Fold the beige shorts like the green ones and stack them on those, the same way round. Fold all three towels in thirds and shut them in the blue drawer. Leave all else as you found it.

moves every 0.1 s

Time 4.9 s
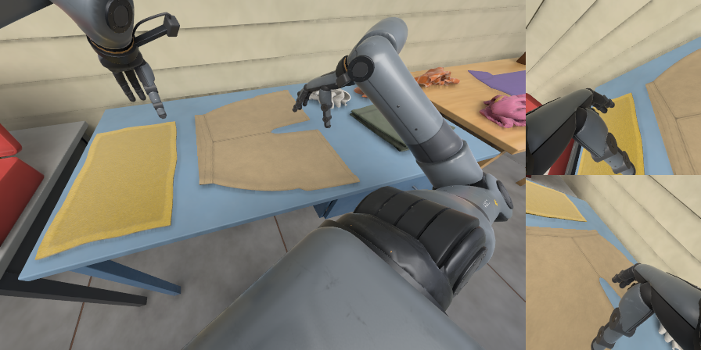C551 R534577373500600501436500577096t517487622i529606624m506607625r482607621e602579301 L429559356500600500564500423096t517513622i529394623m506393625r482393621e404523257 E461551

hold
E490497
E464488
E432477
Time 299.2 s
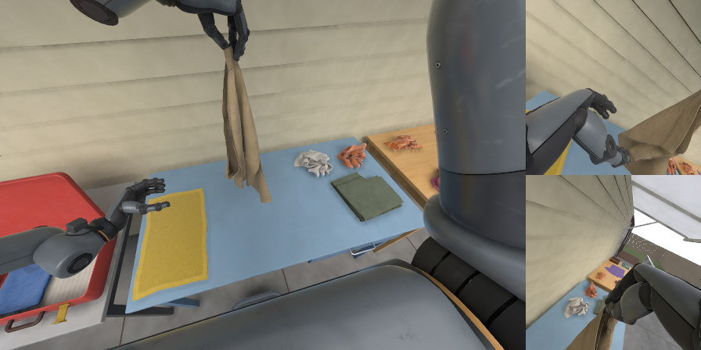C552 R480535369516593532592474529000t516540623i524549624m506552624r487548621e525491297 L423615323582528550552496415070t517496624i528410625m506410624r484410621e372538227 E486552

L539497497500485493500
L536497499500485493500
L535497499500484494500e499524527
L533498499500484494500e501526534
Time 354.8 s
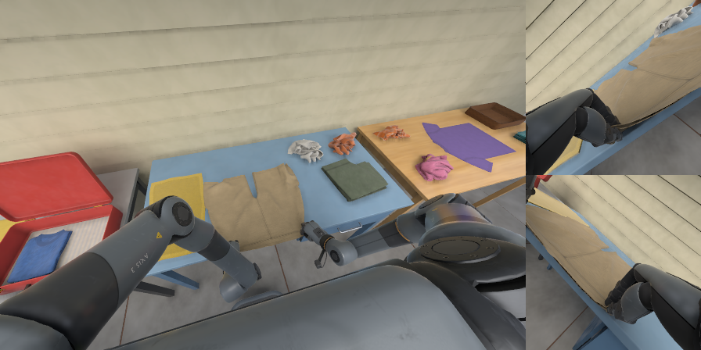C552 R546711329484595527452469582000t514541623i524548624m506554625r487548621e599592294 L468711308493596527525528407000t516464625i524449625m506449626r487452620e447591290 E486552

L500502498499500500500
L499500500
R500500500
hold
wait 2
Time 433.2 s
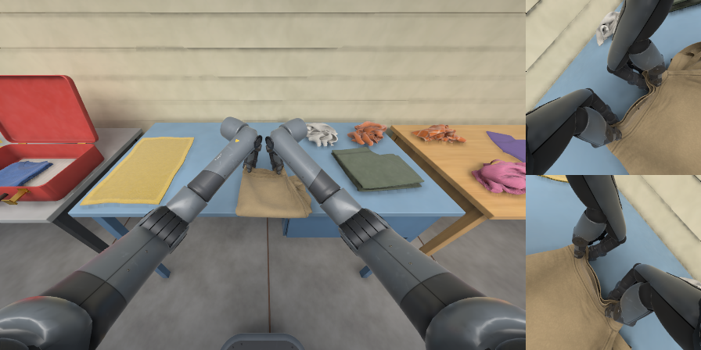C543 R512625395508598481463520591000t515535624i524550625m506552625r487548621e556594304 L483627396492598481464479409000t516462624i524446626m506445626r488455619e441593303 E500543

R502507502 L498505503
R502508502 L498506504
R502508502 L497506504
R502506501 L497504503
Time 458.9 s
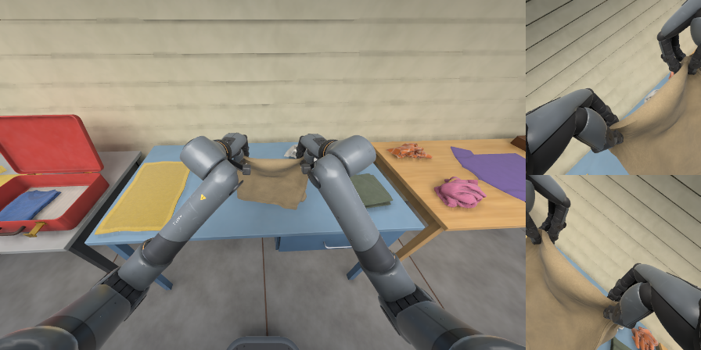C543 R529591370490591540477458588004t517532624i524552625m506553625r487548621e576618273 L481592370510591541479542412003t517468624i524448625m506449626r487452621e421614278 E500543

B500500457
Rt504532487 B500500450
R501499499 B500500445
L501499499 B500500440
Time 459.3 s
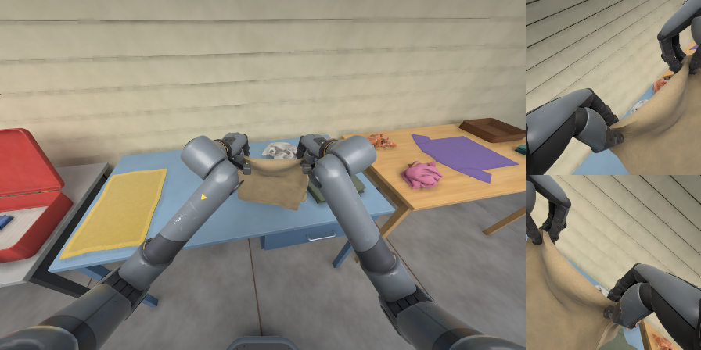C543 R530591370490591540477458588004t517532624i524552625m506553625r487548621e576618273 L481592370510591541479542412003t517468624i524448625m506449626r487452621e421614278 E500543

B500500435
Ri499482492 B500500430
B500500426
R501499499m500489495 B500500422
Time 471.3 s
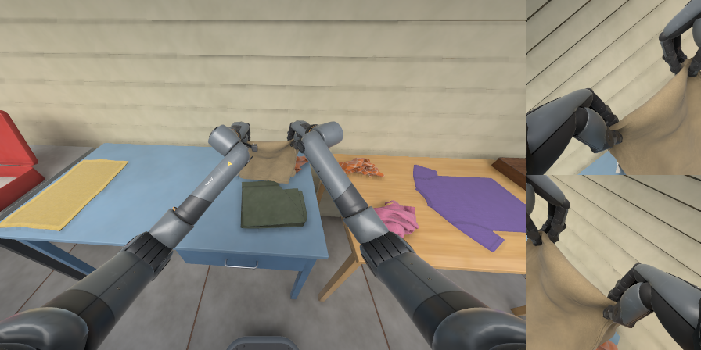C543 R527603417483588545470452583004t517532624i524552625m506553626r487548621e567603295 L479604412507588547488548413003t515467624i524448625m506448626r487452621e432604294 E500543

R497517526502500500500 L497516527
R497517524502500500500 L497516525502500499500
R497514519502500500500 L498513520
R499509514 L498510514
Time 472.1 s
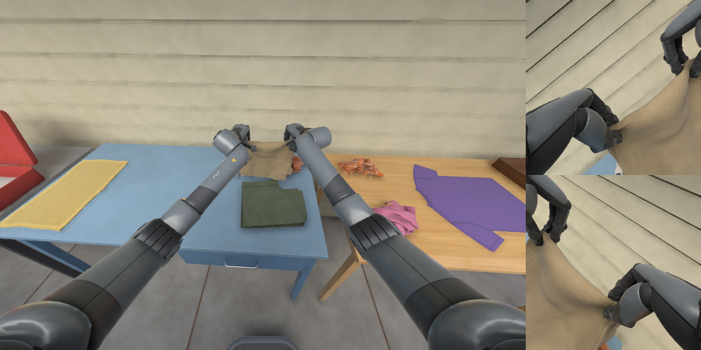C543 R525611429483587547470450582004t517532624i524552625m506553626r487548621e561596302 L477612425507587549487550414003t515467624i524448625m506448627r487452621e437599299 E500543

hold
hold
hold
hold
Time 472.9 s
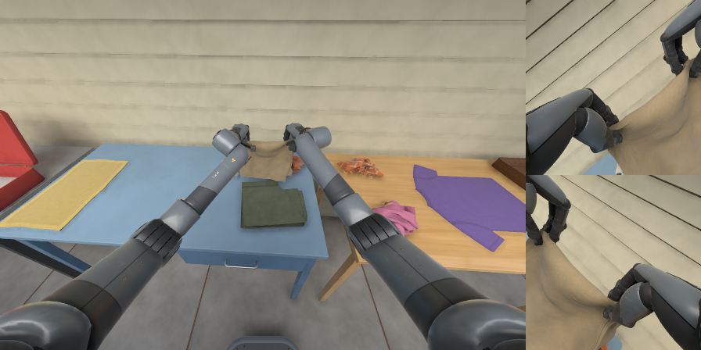C543 R525611430483587547470450582004t517532624i524552625m506553626r487548621e561596302 L477612425507587549488550414003t515467624i524448625m506448627r487452621e437599299 E500543

hold
L500499499
hold
hold
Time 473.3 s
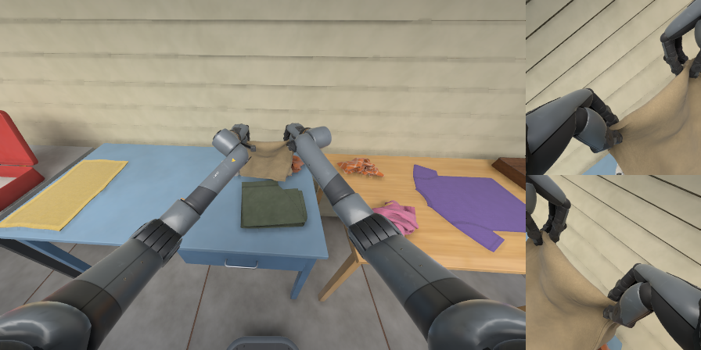C543 R525611430483587547471450582004t517532624i524552625m506553626r487548621e561596302 L477612424507587549488550414003t515467624i524448625m506448627r487452621e437599299 E500543

hold
hold
R500500499 L500500499
R500504496 L500503497
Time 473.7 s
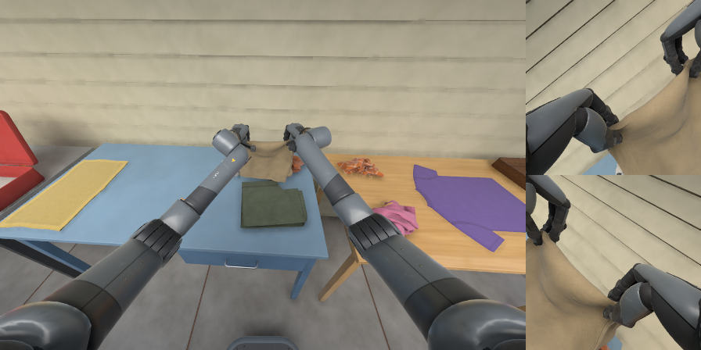C543 R525611430483587547471450582004t517532624i524552625m506553626r487548621e561596302 L477612424507587549488550414003t515467624i524448625m506448627r487452621e437599299 E500543

R500508494 L500508494e496505496
R501514490499500500500 L501514490499500500500e495508493
R501517488 L501518488e497510491
R502519486499500499500 L501519486499500500500e498512489
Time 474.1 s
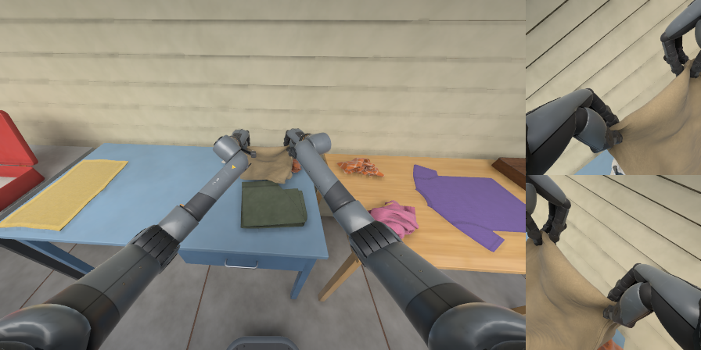C543 R525617426483587546471451582004t517532624i524552625m506553626r487548621e562601298 L477618421507587549488549414003t515467624i524448625m506448626r487452621e435603296 E500543

R502519485499500499500 L502519485498500500500e497512489
R502519484 L502518484
R501517483499500500500 L501517484
R501516482 L501516482499500501500
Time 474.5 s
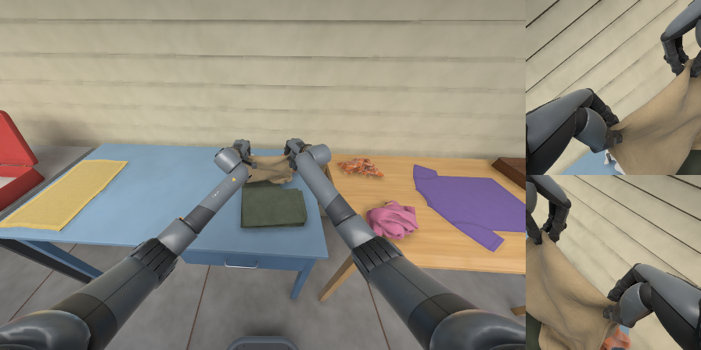C543 R526625419484588545470452583004t517532624i524552625m506553626r487548621e564607292 L478626414507588547488548413003t515467624i524448625m506448626r487452621e434608290 E500543

R501515481 L502515481
R502515480 L502515481500500500500
R502514480 L502514480
R502514480 L501514480
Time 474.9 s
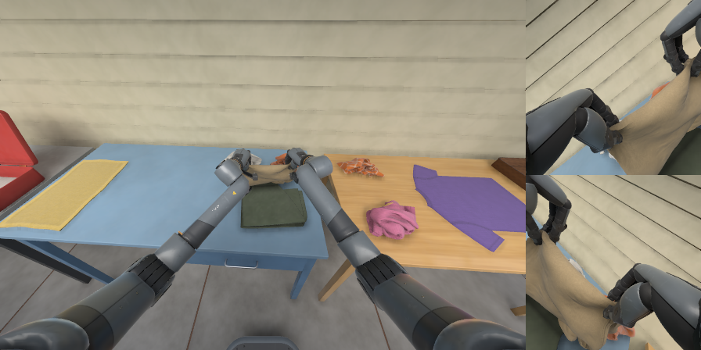C543 R527632411484588545471452583004t517532624i524552625m506553626r487548621e566614284 L479633406507588547487547413003t515467624i524448625m506448626r487452621e433614283 E500543

R502513480 L501514480
R501513480 L502514480
R502514480 L502514480
R502515480 L501514481
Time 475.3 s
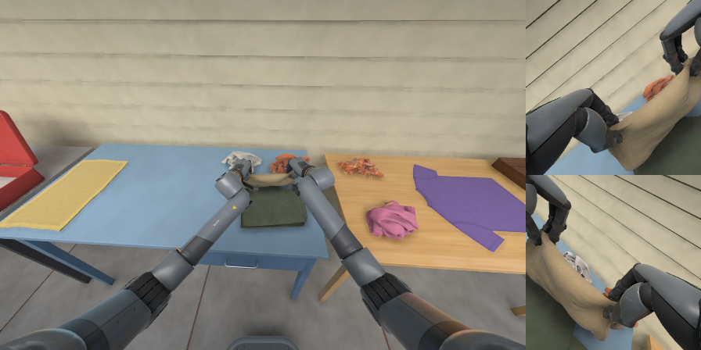C543 R528638402484588545471452583004t517532624i524552625m506553626r487548621e567619276 L480639397507588547487547413003t515467624i524448625m506448626r487452621e432619275 E500543

R502514481 L501514481501500500500
R501514481501499500500 L502515480
R501514480 L502515480501500500500e499509481
R502514480501500501500 L502514481e499508481
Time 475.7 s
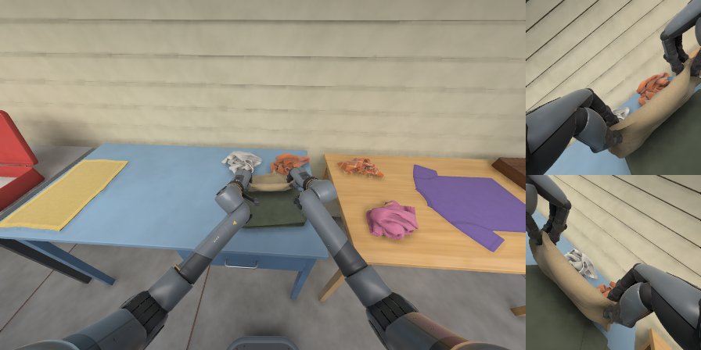C543 R529644394484588546470452582004t517532624i524552625m506553626r487548621e569623267 L480645389507587548487549413003t515467624i524448625m506448626r487452621e432623266 E500543

R502514480501500501500 L501515480501500500500e500507480
R502514480501500500500 L502514480e500506479
R502513480501500500500 L502514480501500499500e496505482
R502513479501500501500 L502514479e492504483
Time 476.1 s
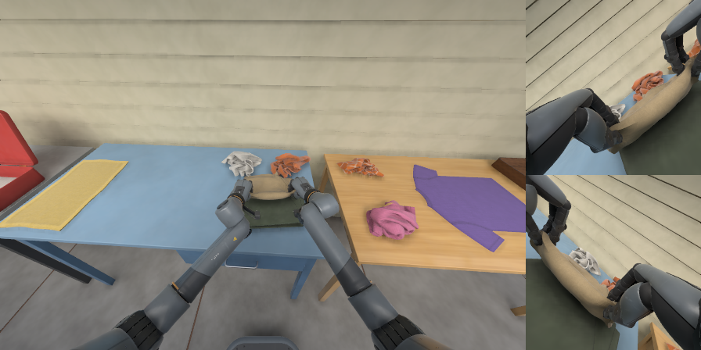C543 R530651385483587547471450582004t517532624i524552625m506553626r487548621e569626257 L481652380507587549488550414003t515467624i524448625m506448626r487452621e432626258 E500543

R502513479502500501500 L502513479502500500500e495504482
R502513479 L502513479502500500500e501505479
R502513479502500500500 L502513479502500500500e504505477
R502513479502500500500 L502513479502500499500e505504477
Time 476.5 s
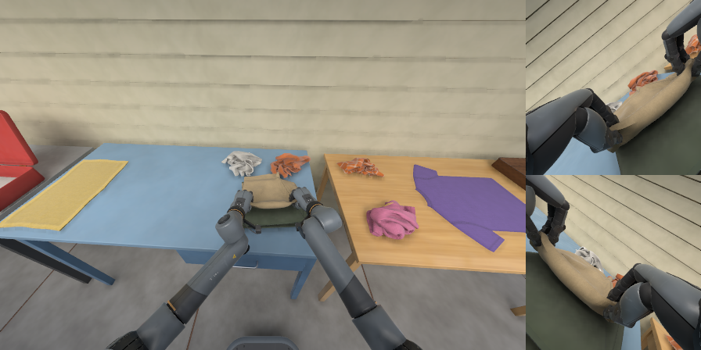C543 R531656376483585549471448580004t517532624i524552625m506553626r487548621e568628247 L482657371507585552488552416003t515467624i524448625m506448626r487452621e431628249 E500543

R502512479502500501500 L502513480502500499500e500502480
R501510483 L501510483e496500487
R501508488 L500508488e495500491
R500504494500499500500 L500505494500500500500e497500496
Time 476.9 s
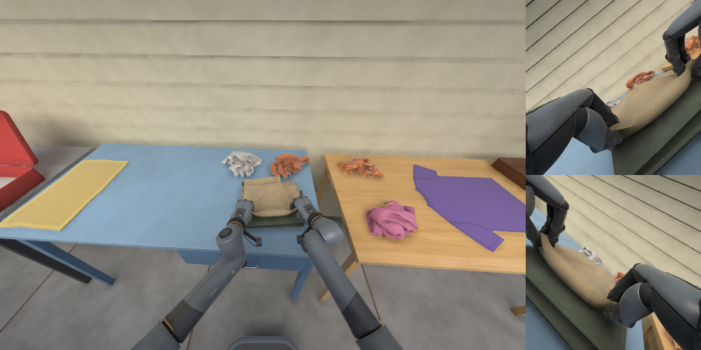C543 R531660370482584551472446579004t517532624i524552625m506553626r487548621e568629240 L483662365508584554488554417003t515467624i524447626m506448626r487452621e431629243 E500543

Le498500499
hold
R500501499
L500500499
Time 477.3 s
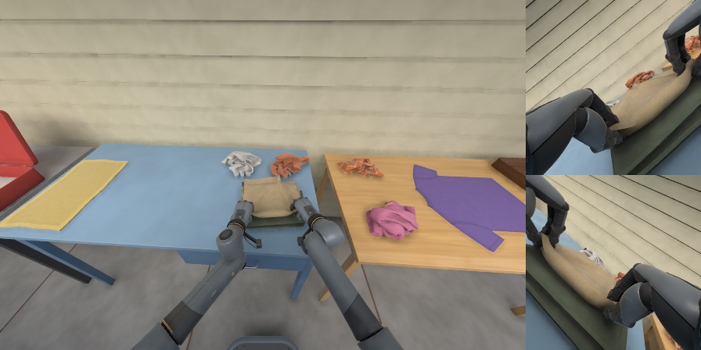C543 R531661369481584551471445579004t518532624i524552625m506553626r487548621e569628240 L483662364508584554488555417003t515467624i524447626m506448626r487452621e431629242 E500543

R500499498 L500499498
R501498497 L501498496
R501497494 L501498494
R501497491 L501498491
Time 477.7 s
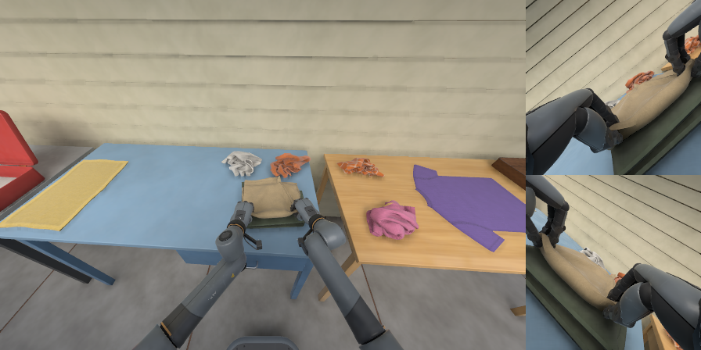C543 R532660367481584551471446579004t518532624i524552625m506553626r487548621e569628238 L483661362508584554488554417003t515467624i524447626m506448626r487452621e430629241 E500543

R501498489 L500498489
R501499489 L500499490
R501500490 L501500490
R501501491 L501501490
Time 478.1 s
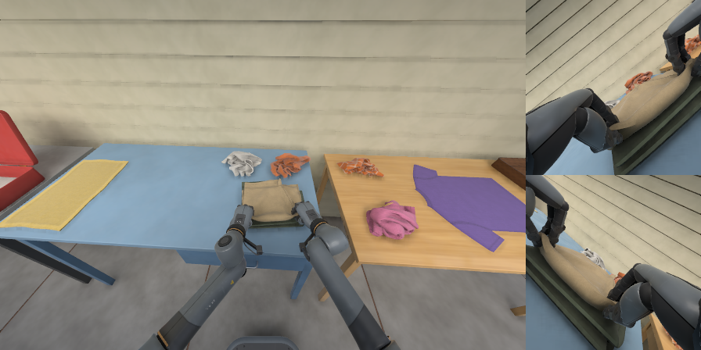C543 R532660363481584551471446579004t518532624i524552625m506553626r487548621e570628234 L484661358508584554488554417003t515467624i524448626m506448626r487452621e430629237 E500543

R500501492 L501501493
R500502494 L500502495
L500502497
hold
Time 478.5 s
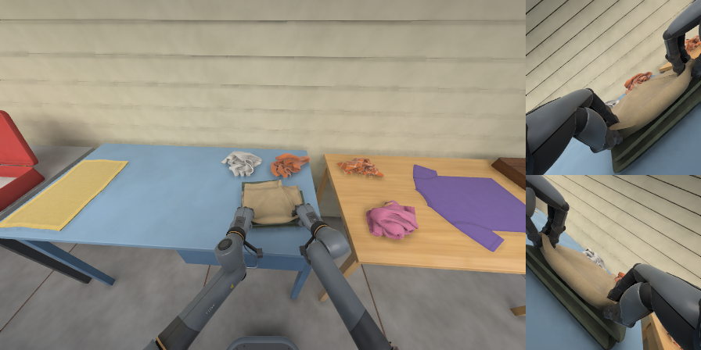C543 R532660361481584551471445579004t518532624i524552625m506553626r487548621e570628232 L484661356508584554488554417003t515467624i524447626m506448626r487452621e430629235 E500543

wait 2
Rt502530488i499484493m500491495r500502500 L500500500500500500500t504471488i499517492m500510494r500498500
R500499500t501515495i500497498m500501498r499510501 L500499500t503486495i500504498m500498498r499490501
R500498500t500498499i501512500m500511500r499515501 L500498500t501503499i501489500m500486498r499484501
Rt499492499i502517499m500515499r499516500 Lt501510500i501485500m500484499r499483500
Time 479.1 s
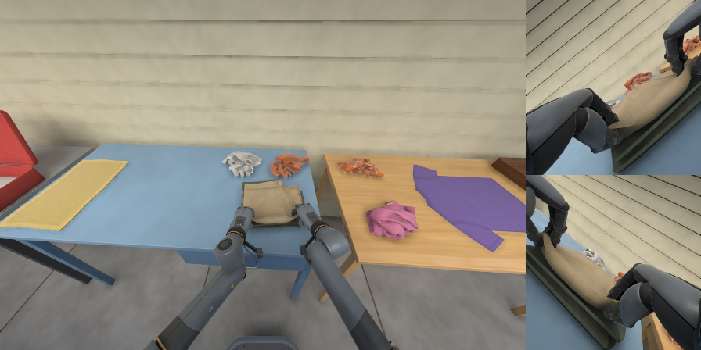C543 R532660361481584551471446579007t518533624i524556625m506557625r487556622e570628232 L484661356508584554488555417007t516466623i524444626m506443625r487444622e430629235 E500543

R500498500t499489500i502516499m500515499 L500498500t501512500i502484499m500485498
R500497500t499491500r499508499 L500497500t501510500i501488498m500492499r499492499
R500497500t500497500i500503500m500503500r499505500 Lt500504500i500496499m500498500
R500498500 L500498500t500499500
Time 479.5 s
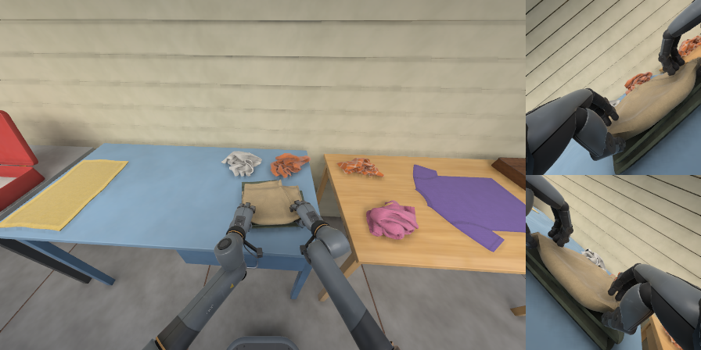C543 R532659361481584551471446579032t516523624i526571624m506571624r485569621e570628232 L484661356508584554488554417033t517479623i526428624m506429624r485431621e430629235 E500543

R500498500 L500497500
R500498500i500499500
Li500501500
hold
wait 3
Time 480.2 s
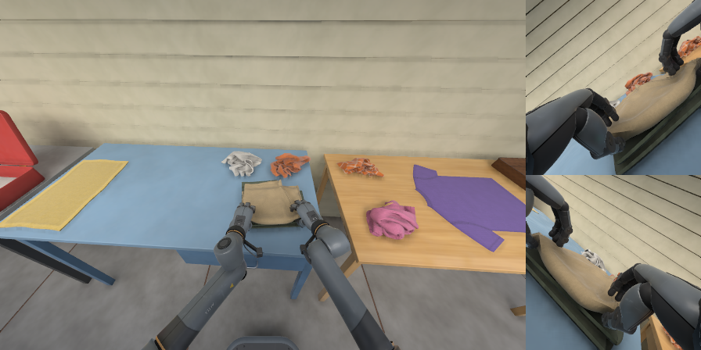C543 R532658361481584551471446579031t517523624i526570624m506570625r485570621e570628232 L484660356508584554488554417030t517477623i526430624m506430625r485430621e429629235 E500543

R501500500 L501500500
hold
hold
hold
R500502495501500500500 L500501495501500500500
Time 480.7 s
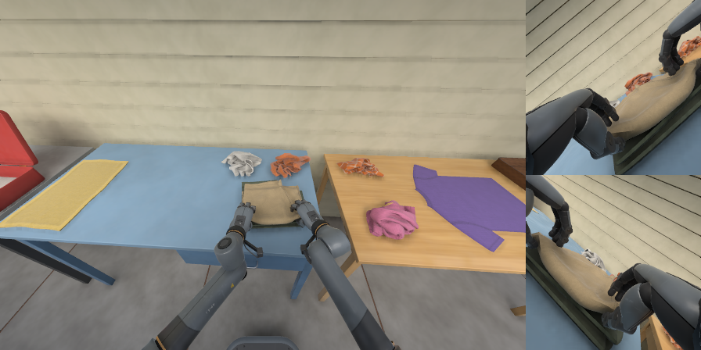C543 R532658361481584551471446579031t517523624i526570624m506570625r485570621e570628232 L484660356508584554488554417030t517477623i526430624m506430625r485430621e430629235 E500543

R501503490502500501500 L501503489
R501502483502500501500 L502503483502500499500e500499484
R502501478502500501500 L502501479503500499500
R502499476 L501500477502500500500
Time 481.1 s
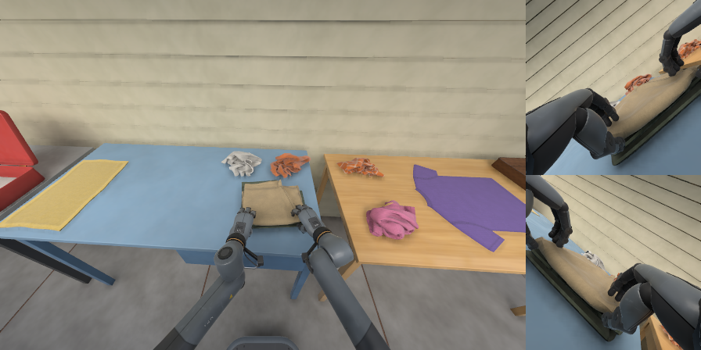C543 R533659354480582553472443577031t517523624i526570624m506570625r485570621e570627224 L485661349508582556488557419030t517477623i526430624m506430625r485430621e430628228 E500543

R502496478 L501496478
R503491483497500499500 L500491481497500501500
R505486488494500498500 L499486486494500501500
R506481494493500497500 L497481492492500501500
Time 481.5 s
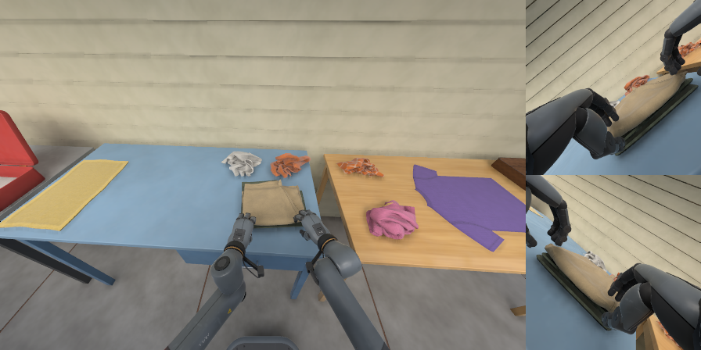C543 R535656347482584550471446579031t517523624i526570624m506570625r485570621e573625218 L485657341508584554488554417030t517477623i526430624m506430625r485430621e428627222 E500543

R507479497493500497500 L495479495492500501500
R506477499494500498500 L494478497493500501500
R506478500495500498500 L494479498494500501500
R505482500496500499500 L495482500496500501500
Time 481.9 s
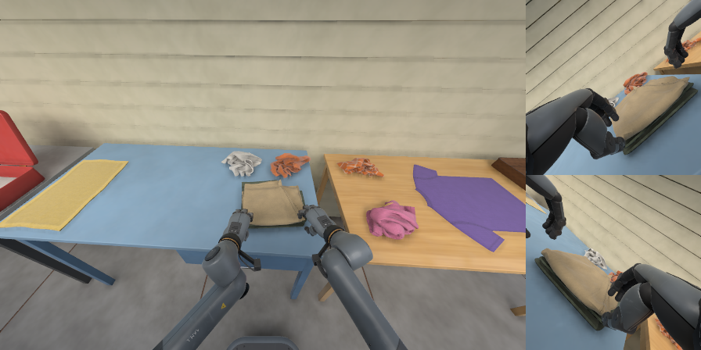C543 R538646345485589543469455584030t517523624i526570624m506570625r485570621e579623220 L482648339507589544488545411030t517477623i526430624m506430625r485430621e423626225 E500543

R503487500497500499500 L496487500497500501500
R502493500498500499500 L497493500
hold
hold
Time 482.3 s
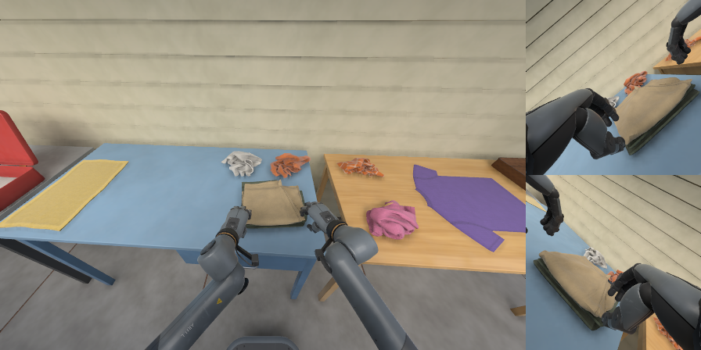C543 R538643345486591540469458585030t517523624i526570624m506570625r485570621e581623222 L481644339506591542487542410030t517477623i526430624m506430625r485430621e422626227 E500543

hold
R505494500501500501500 L495494504500498500500
R512487500502501501500 L488487509499496500500
R519479499504502501500 L481480515498493500500
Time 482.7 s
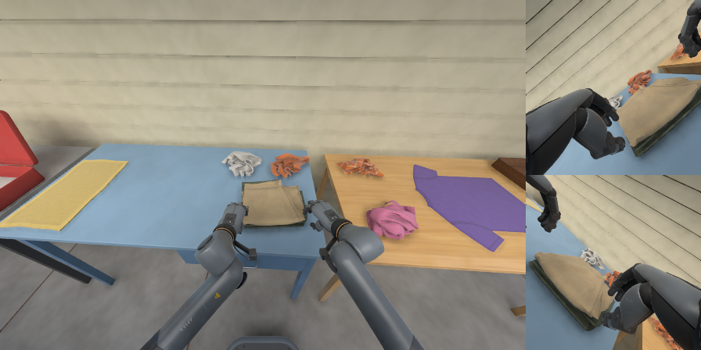C543 R542639345485590542470456585030t517523624i526570624m506570625r485570621e583622221 L477641342504591541491541409030t517477623i526430624m506430625r485430621e422626229 E500543

R524474499505502501500 L476475519498491500500
R526471499505502502500 L474472520498490500500
R526472498505503502500 L475473519498490500500
R521477499504502501500 L479478516498492501500
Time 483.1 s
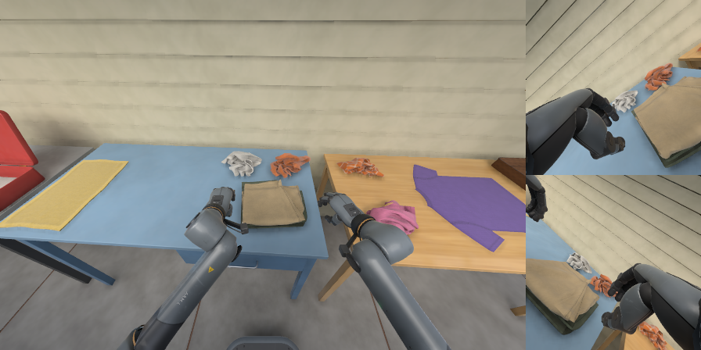C543 R553627345485586549475449582030t517523624i526570624m506570625r485570621e589618218 L466629350499592538504538408030t517477623i526430624m506430625r485430621e423627237 E500543

R514484499503501501500 L485484511499494501500
R507491500 L492492506
L497497502500499500500
R500500500
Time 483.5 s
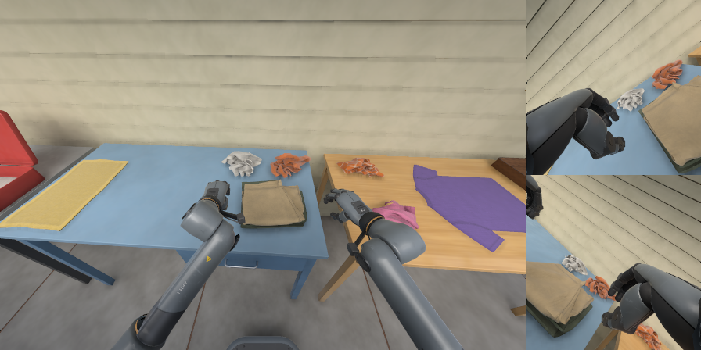C543 R555624345484585551475447581030t517523624i526570624m506570625r485570621e591616217 L463626352497593537508538408030t517477623i526430624m506430625r485430621e424627241 E500543

hold
B500500501
B503500508
B508500521
B514500537
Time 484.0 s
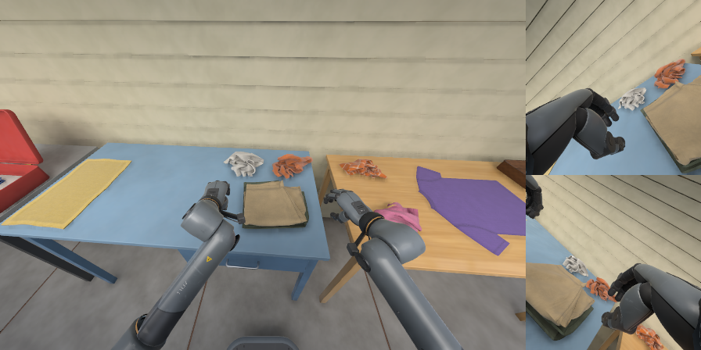C543 R555624345484585551475447581030t517523624i526570624m506570625r485570621e591616218 L463626353497593538508538408030t517477623i526430624m506430625r485430621e424627242 E500543

R498501503 L498502502 B519501550
B523501560
B526502567
R499500500 L499500500 B527502571
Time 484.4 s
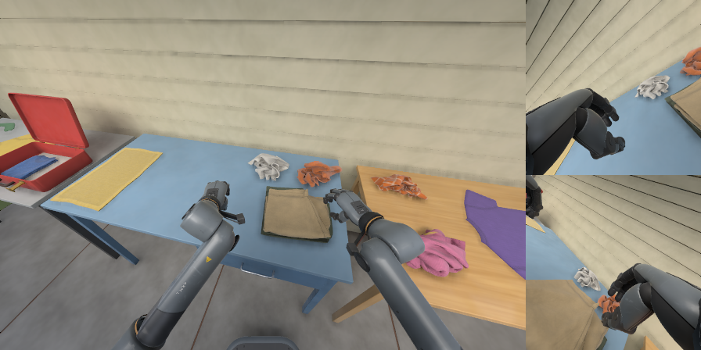C543 R555624345484585551475447581030t517523624i526570624m506570625r485570621e591616217 L463626352497593538508538408030t517477623i526430624m506430625r485430621e424627241 E500543

B528502573
B528502571
L499500500 B526502567
B523502559
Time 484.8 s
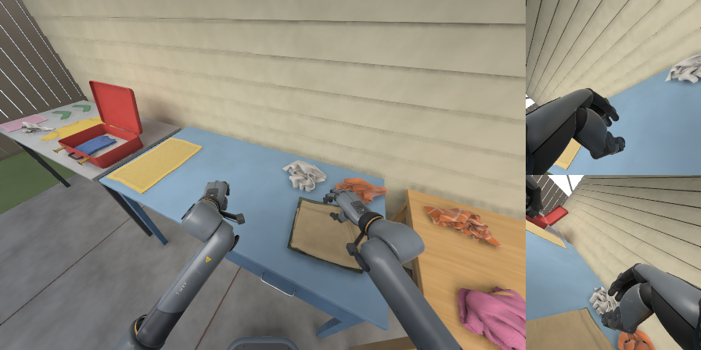C543 R555624345484585551475447581030t517523624i526570624m506570625r485570621e591616216 L463626352497593537508538408030t517477623i526430624m506430625r485430621e424627241 E500543

L500499499 B520501548
B515501534
R501499498 B509500522
L502499499 B504500508
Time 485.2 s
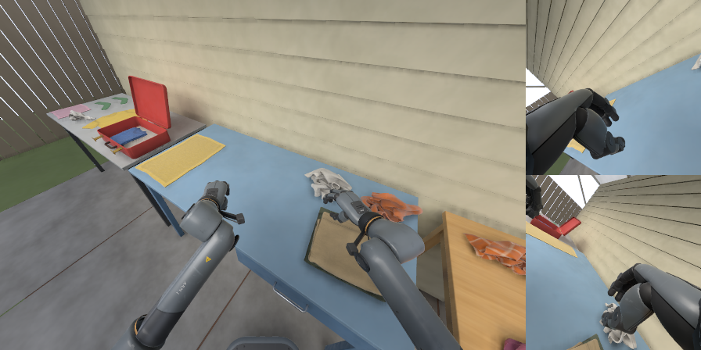C543 R555624345484585551475447581030t517523624i526570624m506570625r485570621e591616216 L463627352497593537508537408030t517477623i526430624m506430625r485430621e424627240 E500543

R502499497 B507500490
B516500472
L502501502 B526499454
R502503505 B535498441
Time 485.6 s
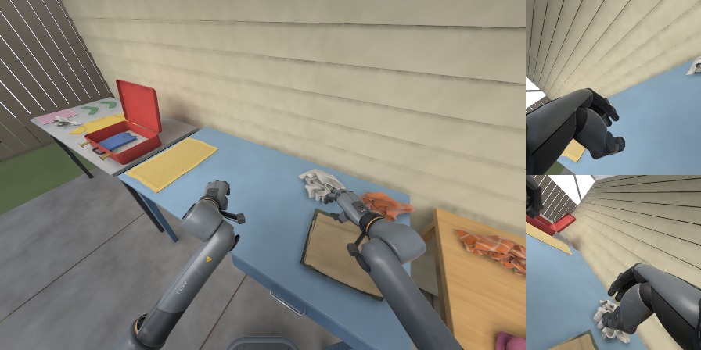C543 R556623345484584551475446581030t517523624i526570624m506570625r485570621e592616218 L463626353497592538508538408030t517477623i526430624m506430625r485430621e425628243 E500543

B539498434
R502501501500501500500 L502501502 B540498435
B537498439
R500499497500500500500 B531499448
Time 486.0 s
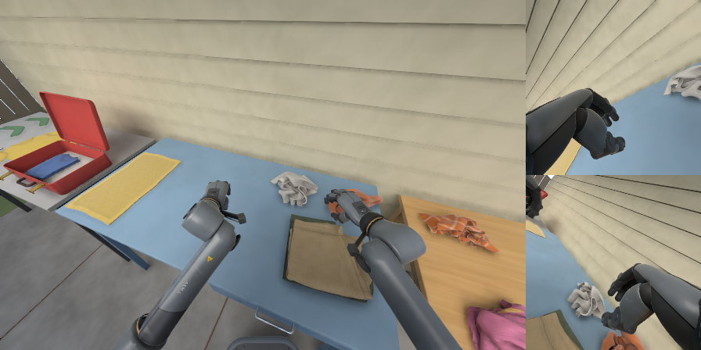C543 R556624344485585551476447581030t517523624i526570624m506570625r485570621e591616215 L464627352497593537508538408030t517477623i526430624m506430625r485430621e425627241 E500543

R499499499 B522499465
L499499498 B511500482
L498499497
R498498497
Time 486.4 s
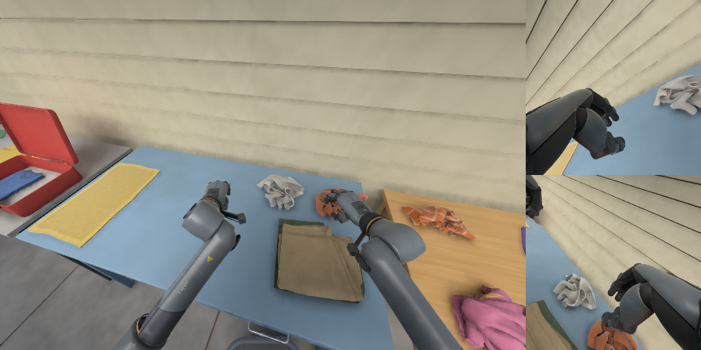C543 R556624344485585550476447581030t517523624i526570624m506570625r485570621e591616215 L463627352497593537508537408030t517477623i526430624m506430625r485430621e424627240 E500543

L498498497
hold
hold
hold
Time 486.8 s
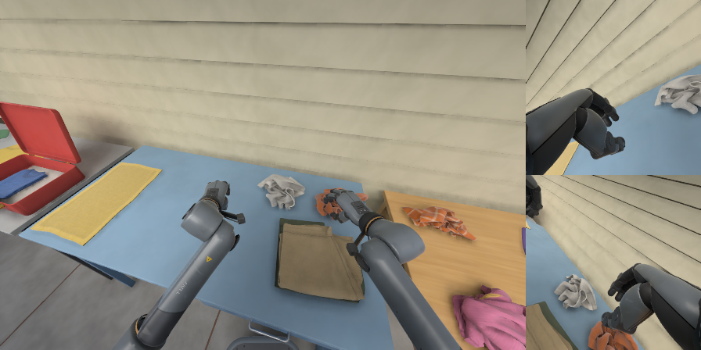C543 R555624345485585551476447581030t517523624i526570624m506570625r485570621e591616216 L463626352497593538508538408030t517477623i526430624m506430625r485430621e424627241 E500543

hold
hold
hold
R505494501501501500500 L503496509499498499500t500502500i500498500m500498500r500498500
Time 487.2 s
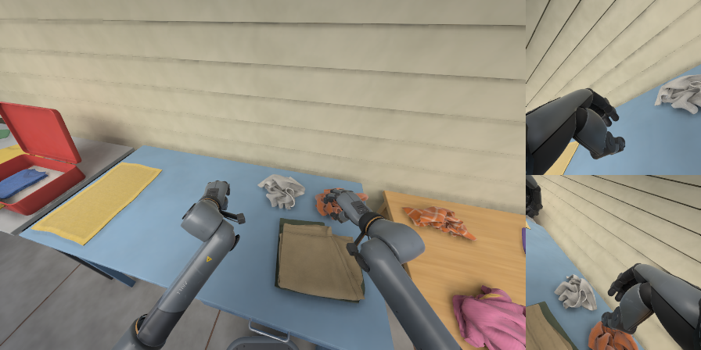C543 R555624345485585551476447581030t517523624i526570624m506570625r485570621e591616217 L463626352497593538508538408030t517477623i526430624m506430625r485430621e424627242 E500543

R511487502502502500500 L507491518498496499500t500503500i500497500m500497500r500497500
R517480502503503501500 L512485528496494498500e518498541
R521475502504505501500 L515482535495493497500e513491555
R522472503504505501500 L517480538495492497500e513485558
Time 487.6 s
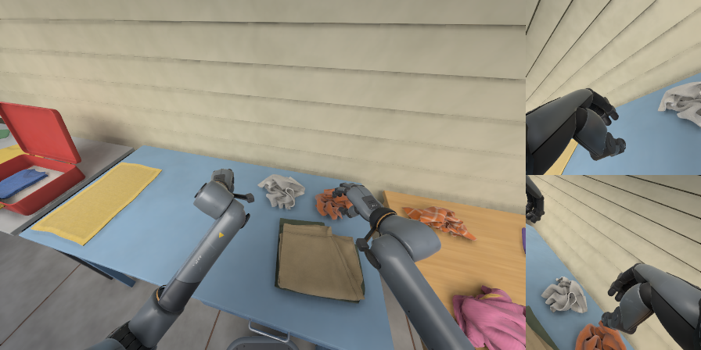C543 R562616346486582555480443580030t517523624i526570624m506570625r485570621e592615216 L467621363497595532517532407035t517479623i526427624m506427625r485427621e430626258 E500543

R521470503504505501500 L516479538495491497500e511479557
R520470503504505501500 L516478537495491497500e508473555
R520470503504505501500 L515478537496491497500e508470552
R519470503504504500500 L516478537496491496500e509466548
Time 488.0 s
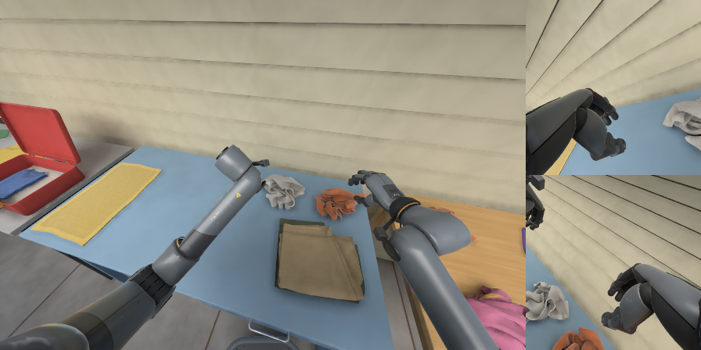C543 R571602347489579561487438578030t517523624i526570624m506570625r485570621e595614218 L474612380497597525531525408036t517479623i526427624m506427625r485427621e435615283 E500543

R518469503504504500500 L517478536496490495500e510462545
R517469503503504500500 L516478536496490495500e513459540
R516470503503504500500 L515478535497490496500e515457536
R512475503503503501500 L513481529497492496500e515463527
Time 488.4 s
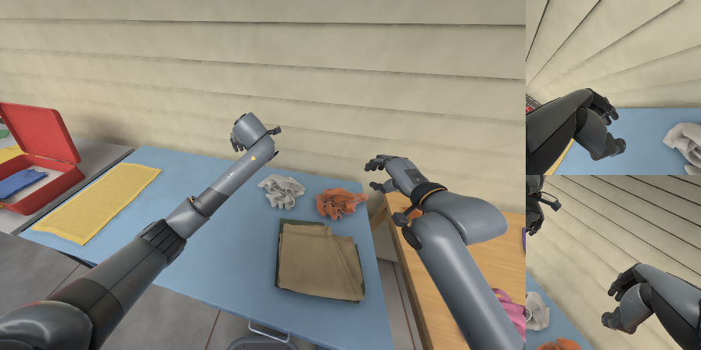C543 R579589349493576565491434575030t517523624i526570624m506570625r485570621e599612222 L481602395500598519546516413036t517479623i526427624m506427625r485427621e440597301 E500543

R509482502502502500500e507496506 L509487520498495497500e511473517
R504490500e506496503 L505493510500497498500e505486508
R501496499500501500500e502498500
L499500499500500500500
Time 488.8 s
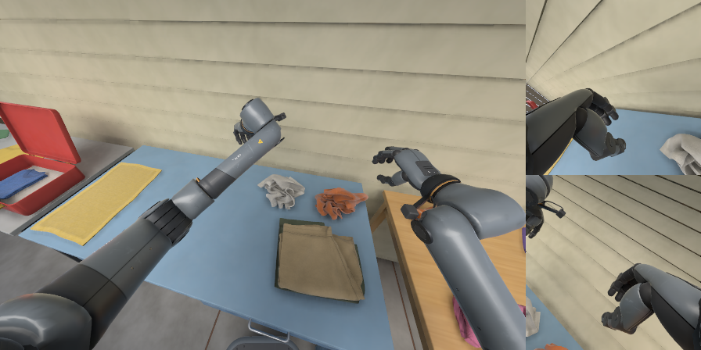C543 R581584349494575566493433574030t517523624i526570624m506570625r485570621e601611224 L484599401502599517552514416036t517479623i526427624m506427625r485427621e443589306 E500543

R499500500
hold
hold
L500501501
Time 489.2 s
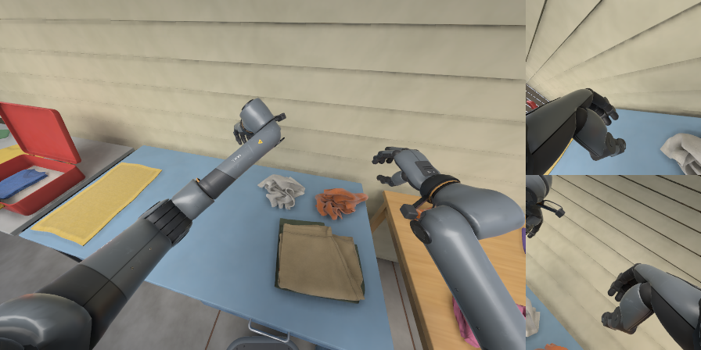C543 R581584349494575566493433574030t517523624i526570624m506570625r485570621e601611224 L484599401502599517552513415036t517479623i526427624m506427625r485427621e443589306 E500543

R500500500
hold
hold
R500502500 L500501500
